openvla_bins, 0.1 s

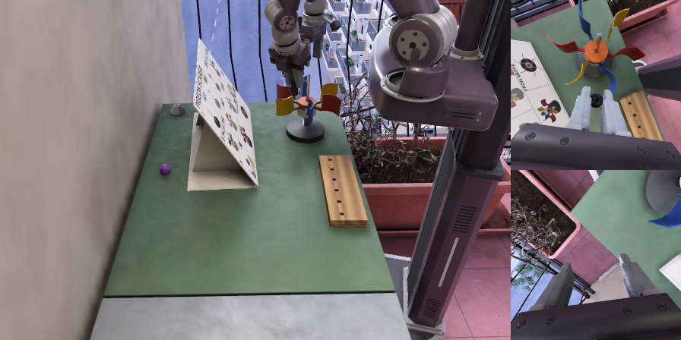R 189 -378 1512, 1 80 60, -57 50 -65, 70. L 109 -246 1226, 22 52 83, 84 33 -43, 19. Base. Camera 781, -1 -79 -61

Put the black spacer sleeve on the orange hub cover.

128 128 128 128 128 128 189 136 113 135 128 128 128 38 128 128 128
